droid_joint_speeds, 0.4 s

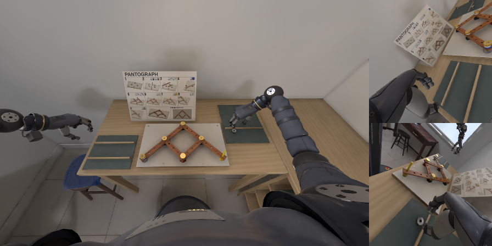R joints 26 43 -8 79 81 -101 -83, 484 -366 84, -1 0 -100, 1 100 0, 32, tips 15 24 124, 23 71 125, 6 71 125, -10 40 65, -21 39 58. L joints 100 80 -118 95 116 -41 -43, 502 413 151, 0 0 -100, -74 68 0, 41, tips 15 -19 124, 24 -75 125, 6 -75 125, -10 -40 65, -21 -39 59. Torso joints 737. Base. Head -9 53. Camera 125 -11 640, 60 -9 -80, -15 -99 0

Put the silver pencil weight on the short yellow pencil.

[-0.01, -0.03, -0.03, -0.10, -0.04, 0.06, -0.10, 0.63, 0.000, 0.000, 0.000, 0.000, 0.004, -0.001, 0.000, 0.000, 0.000, 0.003, 0.000, 0.001, 0.000, 0.000, 0.002, 0.00, -0.01, 0.00, -0.01, 0.01, 0.00, 0.00, 0.57, 0.000, 0.000, 0.000, 0.000, 0.000, 0.000, 0.000, 0.000, 0.000, 0.000, 0.000, 0.000, 0.000, 0.000, 0.000, 0.000, 0.000, 0.000, 0.000, 0.00, 0.00]
